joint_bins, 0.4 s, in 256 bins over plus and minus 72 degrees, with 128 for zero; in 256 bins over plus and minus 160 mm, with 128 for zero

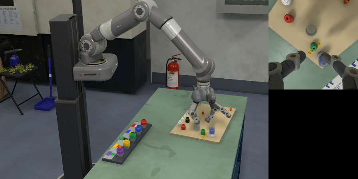R joints 23 53 -4 79 -9 55 -66, 657 -274 913, 3 1 -100, 92 39 3, 34, tips 0 -29 176, 30 125 157, 0 27 178, -30 124 157. Torso joints 835. Base. Camera 561 -1900 1718, -14 92 -37, 99 13 -3

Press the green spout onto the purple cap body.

128 129 128 127 128 128 128 57 128 128 128 128 128 128 128 128 128 128 128 128 128 128 128 128
